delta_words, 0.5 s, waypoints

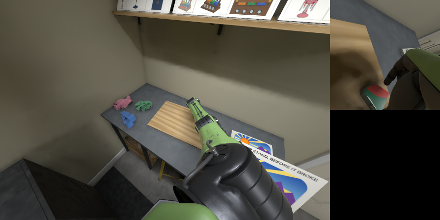R 296 705 518, 2 93 -36, 100 0 6, 32, tips 15 15 124, 15 79 125, 6 44 75, -10 40 66. Base. Head -40 45. Camera 746, 0 72 70, 100 0 0

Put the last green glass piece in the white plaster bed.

R down 11 tipaway 1 close 1t500500500i500500500m500500500r500500500 B500500500 E501500
